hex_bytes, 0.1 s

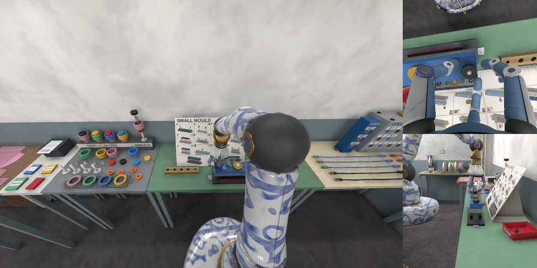R 88 579 433, 0 100 -1, -80 1 60, 45, tips 0 -32 147, 28 16 147, -10 25 141. Base. Camera 702, 0 65 76, 100 0 0

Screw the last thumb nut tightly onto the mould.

800800800800800800A878008008008008008007E07F3806800800800
